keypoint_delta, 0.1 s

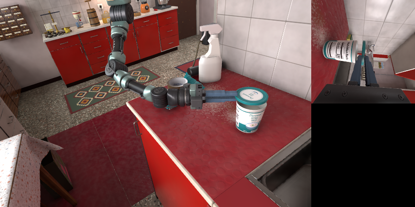R 207 357 503, 98 0 -18, 0 -100 0, 9. Camera 492, -8 57 82, 99 14 0

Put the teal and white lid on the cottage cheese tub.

R500503500500496500500505500
